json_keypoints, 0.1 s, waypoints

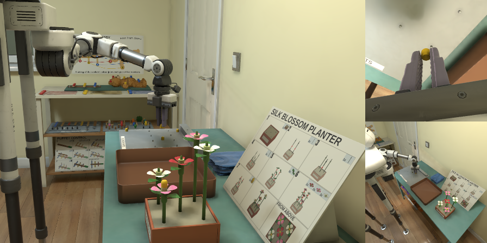R 618 129 126, 0 0 -100, 75 -66 0, 13. Base. Camera 434 -1248 466, 19 95 -23, 98 -19 2
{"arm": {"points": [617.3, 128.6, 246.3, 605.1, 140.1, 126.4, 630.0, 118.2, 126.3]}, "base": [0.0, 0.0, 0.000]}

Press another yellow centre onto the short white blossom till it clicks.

{"arm": {"points": [605.5, 27.6, 272.8, 596.3, 38.0, 152.8, 615.2, 18.2, 152.8]}, "base": [-0.4, 0.1, 0.000]}
